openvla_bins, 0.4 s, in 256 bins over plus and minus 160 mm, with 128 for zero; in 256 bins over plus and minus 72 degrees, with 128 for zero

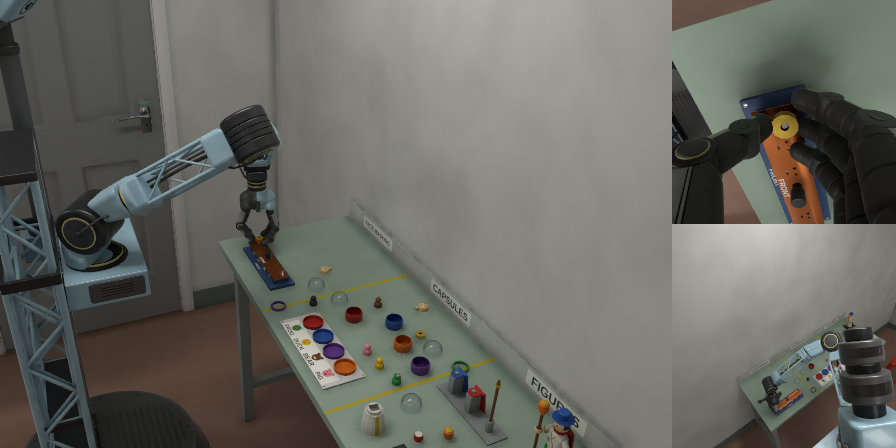R -253 40 2194, -2 88 47, 99 -5 13, 22, tips 0 -23 175, 30 16 177, 0 23 178, -30 18 177. Base. Camera 1138, 2 -88 -47

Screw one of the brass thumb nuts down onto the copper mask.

128 128 128 126 188 159 13 128 128 128 128 128 128 128 127 127 128 128 128 128 128 128
